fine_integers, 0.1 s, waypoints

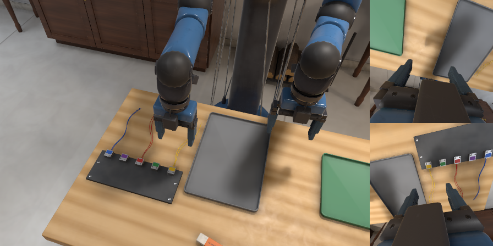R 575 -190 114, 1 0 -100, -8 -100 0, 72. L 510 97 136, 0 0 -100, 0 -100 0, 94. Camera 1045 -62 743, -63 -14 -76, -21 98 0
57544,-18985,11359,-31385,1327,-174,7228,50983,9708,13565,31416,-2,-7,9400

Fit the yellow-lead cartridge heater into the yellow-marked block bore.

57385,-18850,11718,-31429,1183,20,9400,50992,9713,13560,31418,-2,-3,9400
